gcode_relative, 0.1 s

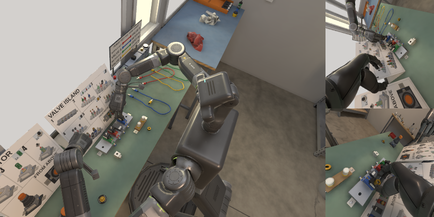R 441 -69 100, -1 -1 -100, -26 97 -1, 12, tips 14 34 123, 24 61 125, 6 60 124, -9 40 59, -21 40 53. L 449 239 219, 46 1 -89, -2 100 0, 50, tips 15 -15 124, 24 -79 126, 6 -79 125, -10 -40 66, -22 -39 59. Base. Camera 91 487 1065, 14 -59 -79, -89 -43 17

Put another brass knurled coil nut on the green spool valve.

T1 G91 G1 X0.0 Y0.0 Z0.0 A0.0 B0.1 C-7.2 S0.3
T1 M100 (thumb) 1.0 0.7 -0.5
T2 G91 G1 X-0.2 Y-0.4 Z0.2 A0.0 B0.0 C0.0 S49.5
